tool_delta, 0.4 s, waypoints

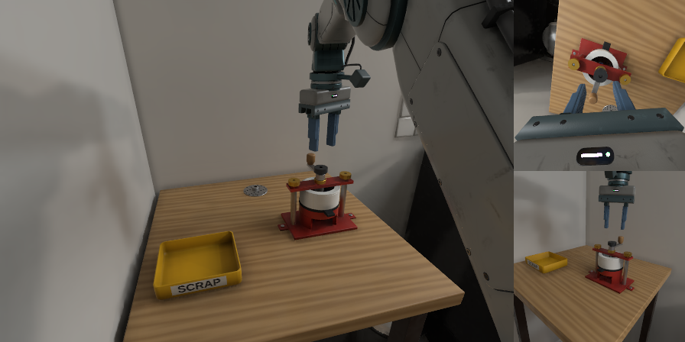R 143 193 580, 0 100 -1, -82 0 -57, 46. Camera 407, -1 41 91, 100 4 0

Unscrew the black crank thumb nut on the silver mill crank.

R501503558500500499500
